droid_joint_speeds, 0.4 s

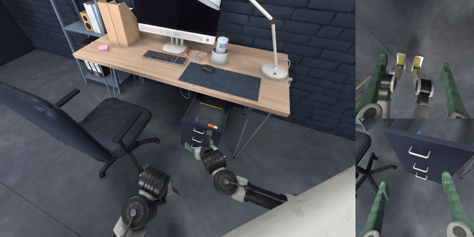R joints 28 23 -43 104 45 -55 20, 538 -283 282, 68 -18 -72, -26 -97 0, 124. L joints 33 -2 -49 102 2 -106 48, 352 -12 295, -1 0 -100, 0 -100 0, 124. Torso joints 404. Camera 204 -28 1008, 58 -23 -78, -36 -93 0

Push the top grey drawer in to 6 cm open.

[-0.10, -0.24, 0.33, 0.04, -0.06, 0.13, -0.33, 0.00, 0.07, 0.03, -0.04, 0.05, 0.03, 0.00, 0.02, 0.00, -0.091]
